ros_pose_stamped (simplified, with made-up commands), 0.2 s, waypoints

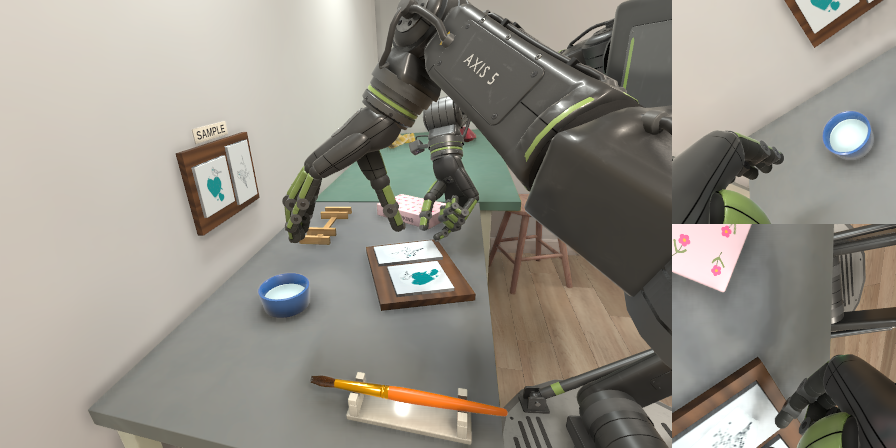R 379 -80 55, 50 64 -58, -71 -8 -70, 8, tips 15 30 125, 15 64 125, 7 44 75, -10 40 66, -22 39 59. L 498 162 173, 0 0 -100, -100 0 0, 96, tips 15 12 123, 21 -106 124, 4 -106 125, -13 -107 122, -28 -104 102. Base. Camera 433 568 341, 18 -91 -38, -98 -15 -11
right_pose: {position: {x: 0.3791, y: -0.0803, z: 0.0547}, orientation: {x: -0.734, y: 0.502, z: -0.030, w: 0.456}}
right_gripper: {position: 0.0084}
right_thumb: {thumb_x: 0.0152, thumb_y: 0.0303, thumb_z: 0.1246}
right_index: {index_x: 0.0153, index_y: 0.0635, index_z: 0.1253}
right_middle: {middle_x: 0.0065, middle_y: 0.0438, middle_z: 0.0746}
right_ring: {ring_x: -0.0096, ring_y: 0.0400, ring_z: 0.0662}
right_little: {little_x: -0.0215, little_y: 0.0391, little_z: 0.0594}
left_pose: {position: {x: 0.4981, y: 0.1617, z: 0.1729}, orientation: {x: 0.708, y: -0.707, z: -0.001, w: 0.001}}
left_gripper: {position: 0.0960}
left_thumb: {thumb_x: 0.0151, thumb_y: 0.0120, thumb_z: 0.1231}
left_index: {index_x: 0.0211, index_y: -0.1057, index_z: 0.1242}
left_middle: {middle_x: 0.0040, middle_y: -0.1062, middle_z: 0.1253}
left_ring: {ring_x: -0.0125, ring_y: -0.1069, ring_z: 0.1215}
left_little: {little_x: -0.0281, little_y: -0.1044, little_z: 0.1022}
base: {forward: 0.0000, left: 0.0000, turn_left: 0.000}

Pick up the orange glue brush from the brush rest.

right_pose: {position: {x: 0.3799, y: -0.0804, z: 0.0747}, orientation: {x: -0.734, y: 0.502, z: -0.030, w: 0.456}}
right_gripper: {position: 0.0085}
right_thumb: {thumb_x: 0.0152, thumb_y: 0.0305, thumb_z: 0.1243}
right_index: {index_x: 0.0153, index_y: 0.0626, index_z: 0.1252}
right_middle: {middle_x: 0.0065, middle_y: 0.0437, middle_z: 0.0746}
right_ring: {ring_x: -0.0096, ring_y: 0.0401, ring_z: 0.0664}
right_little: {little_x: -0.0214, little_y: 0.0391, little_z: 0.0595}
left_pose: {position: {x: 0.4980, y: 0.1619, z: 0.1729}, orientation: {x: 0.708, y: -0.707, z: -0.001, w: 0.001}}
